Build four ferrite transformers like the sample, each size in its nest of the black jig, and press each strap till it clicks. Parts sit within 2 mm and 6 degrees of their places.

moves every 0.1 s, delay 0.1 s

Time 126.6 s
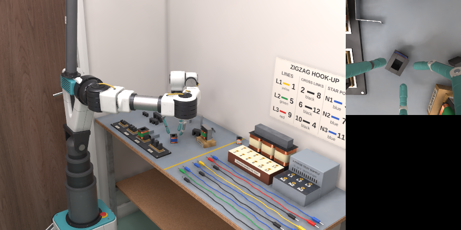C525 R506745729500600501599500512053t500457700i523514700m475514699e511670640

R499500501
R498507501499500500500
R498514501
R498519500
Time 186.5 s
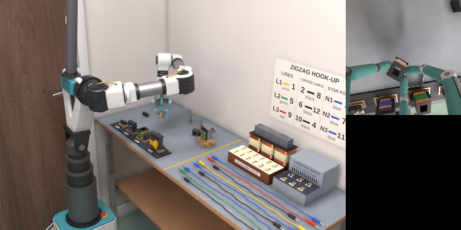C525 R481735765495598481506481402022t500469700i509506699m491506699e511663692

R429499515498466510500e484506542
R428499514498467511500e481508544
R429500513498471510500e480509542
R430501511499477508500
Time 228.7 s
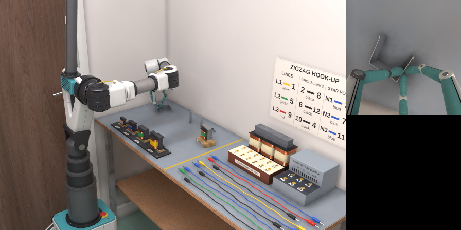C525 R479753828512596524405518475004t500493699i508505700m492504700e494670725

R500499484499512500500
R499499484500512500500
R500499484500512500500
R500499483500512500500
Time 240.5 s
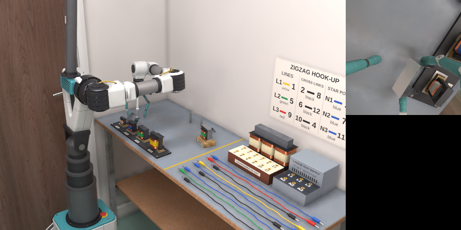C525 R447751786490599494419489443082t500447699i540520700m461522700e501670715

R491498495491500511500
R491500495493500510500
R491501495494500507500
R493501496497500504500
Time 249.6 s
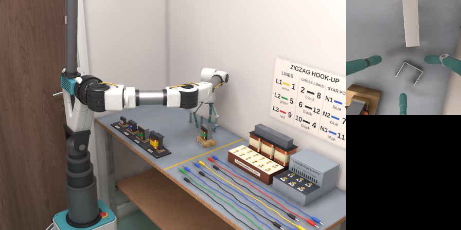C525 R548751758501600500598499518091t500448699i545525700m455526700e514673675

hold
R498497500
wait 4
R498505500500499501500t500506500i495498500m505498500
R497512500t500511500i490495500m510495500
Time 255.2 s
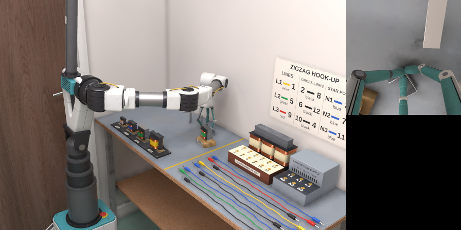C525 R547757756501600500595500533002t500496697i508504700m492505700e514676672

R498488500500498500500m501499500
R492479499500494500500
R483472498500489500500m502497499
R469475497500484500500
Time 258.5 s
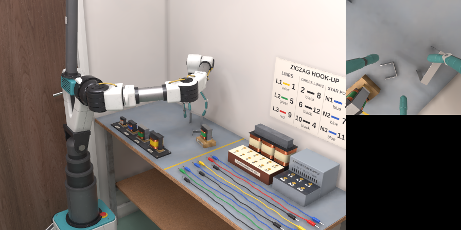C525 R528733764500600500572500570106t500441700i551530700m449530700e514665676

R501505523
R500507513501499500500
R499506506
hold
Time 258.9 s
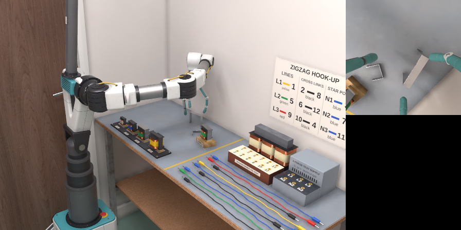C525 R529734773500600500570500571109t500439700i553530700m448530700e513666685

hold
hold
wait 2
R499504500
R498510499499500499500
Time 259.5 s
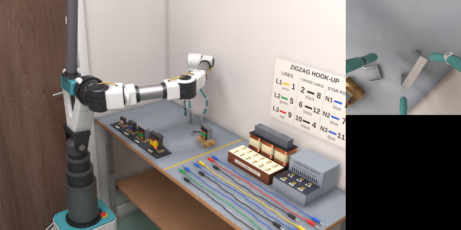C525 R529735773500600501570500571109t500439700i553530700m448530700e513666685

R498515499
R498516499
R498516500
R499513500
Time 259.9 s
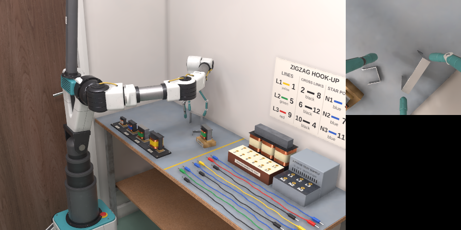C525 R529740773500600500570500571109t500439700i553530700m448530700e513668685

R499509500
hold
hold
hold
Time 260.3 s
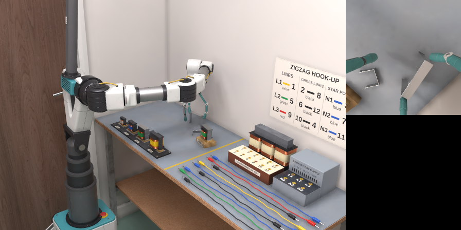C525 R529744773501600500570500571109t500439700i553530700m448530700e513670685

hold
Ri496498500m504498500
hold
Ri496498500m504498500
Ri496498500m504497500
Ri496498500m504497500
Ri496498500m504498500
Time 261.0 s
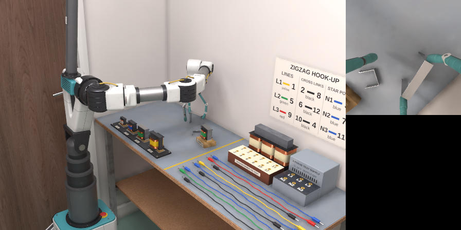C525 R529744773501600500570500571102t500439700i548528700m452528700e513670685

Ri496498500m504498500
Rm504499500
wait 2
Ri496500500
R498497500
R498491500
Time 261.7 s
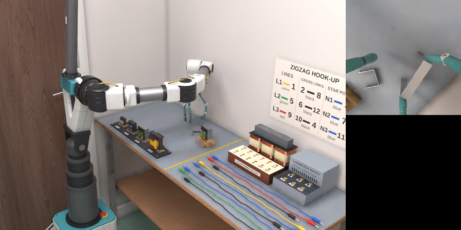C525 R529744773501600500570500571099t500439700i547527700m453526700e513670685

R498483500
R498473499500501500500
R497466498
R494460494
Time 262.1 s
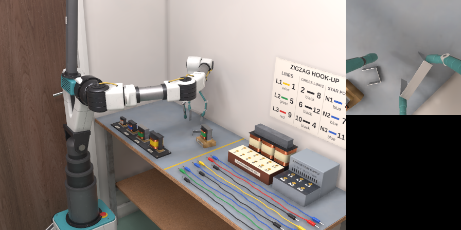C525 R529738773500600500570500571100t500439700i547527700m453526700e513668685

R491458491500501500500
R487458485500502500500
R483459480
R478462473499502500500
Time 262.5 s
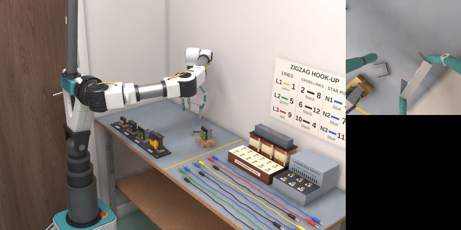C525 R526725769501600500572500570100t500439700i547527700m453526700e513662682

R473466468500502500500e501483469
R469472462500503500500e501487462
R465479456500503500500
R462486452499503501500
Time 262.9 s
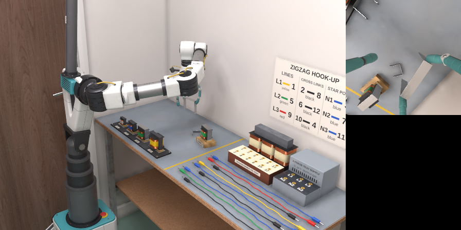C525 R518715759501600500573499568100t500439700i547527700m453526700e513657672

R460491449499504501500
R458495447499504501500
R456497446499504500500
R456499445499503500500
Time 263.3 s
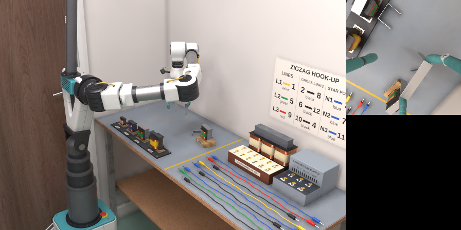C525 R503712739501600500577499564100t500439700i547527700m453526700e513657653

R456499446499503501500e491502450
R458500447500503501500
R458500449500503501500
R460501451499503501500
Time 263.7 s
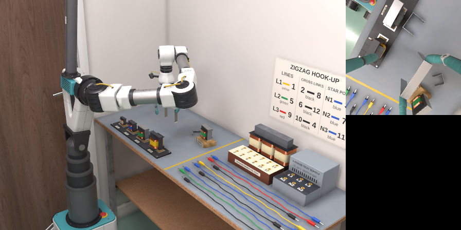C525 R491712724501600501578499562100t500439700i547527700m453526700e510657641

R462503453499503500500
R465506457
R469508462
R476511472499501501500e487507469
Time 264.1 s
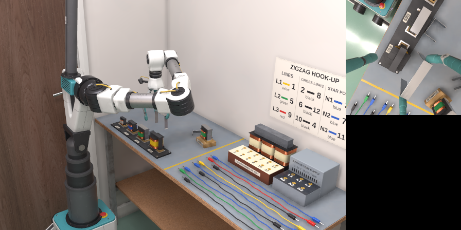C525 R479714709502600500580498560100t500439700i547527700m453526700e506659628

R484513482
R491510491
R495505496
hold
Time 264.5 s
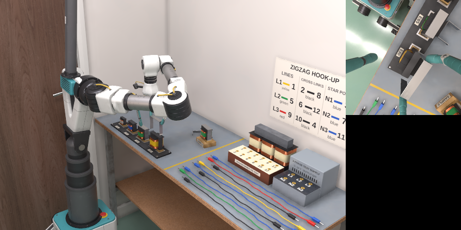C525 R474718702501600500581500559100t500439700i547527700m453526700e503660621

R498500500
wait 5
R499499501
hold
hold
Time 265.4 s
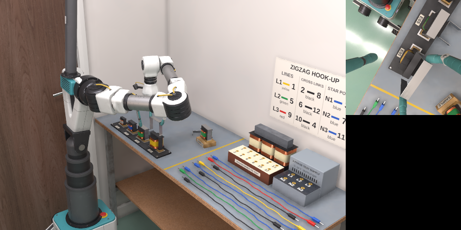C525 R474718702500600500581500559100t500439700i547527700m453526700e503661621

hold
R499501501
R499503501501499500500
R500505501
R500506500
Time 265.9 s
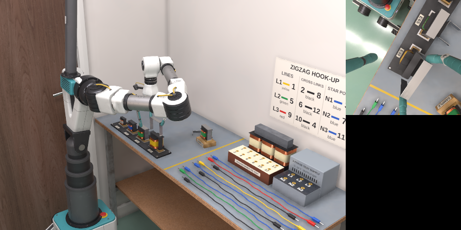C525 R474719702500600500580500560100t500439700i547527700m453526700e503661621

R499506500
R499507500
R498507501
R499507501
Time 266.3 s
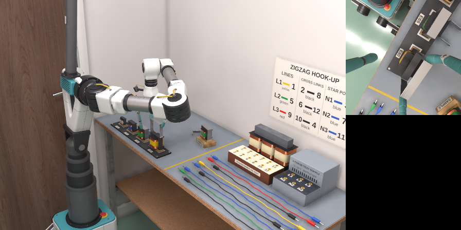C525 R475721702500600500580500560100t500439700i547527700m453526700e503662620

R499510501
R499514500
R498517500
R498519500
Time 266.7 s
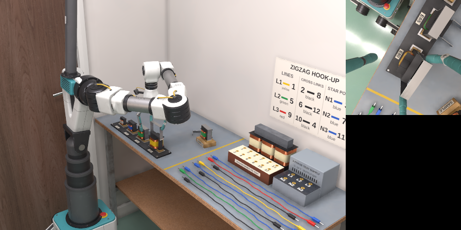C525 R475725702500600500580500560100t500439700i547527700m453526700e503664620

R498519501
R499519501
R499519500
R499518500
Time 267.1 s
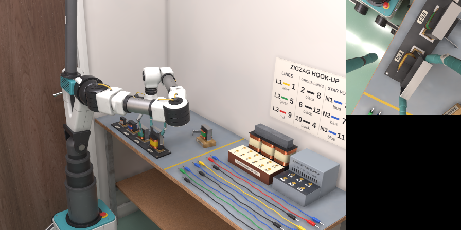C525 R475732702500600500580500560100t500439700i547527700m453526700e503666619

R498515501
R498510501
R498507501
R498505500
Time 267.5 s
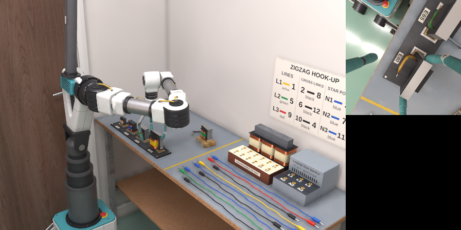C525 R475737702500600500580500560100t500439700i547527700m453526700e502669619

R498503500
hold
hold
R499499501
hold
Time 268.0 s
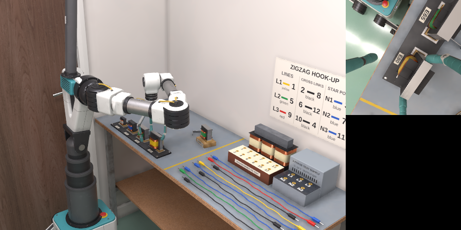C525 R475738702500600500580500560099t500439700i547527700m453526700e502669619

hold
Ri498500500m502500500
R499498501i500501500m500501500
R499497501t500499500i501501500m499501500
R499495500t500498500i502501500m499501500
R498489500t500497500i502501500m498501500e497494496
R499483501t500499500e498492497
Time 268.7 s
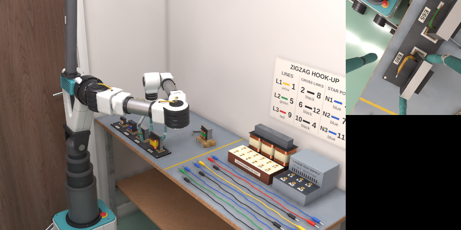C525 R475738703500600500580499560102t500438700i548528700m452526700e502669619

R504479506500507500500t500502500i503502500m495503500e500491501
R511479512500515500500i503502500m496503500e502491506
R519483519500522500500
R524488524500526500500
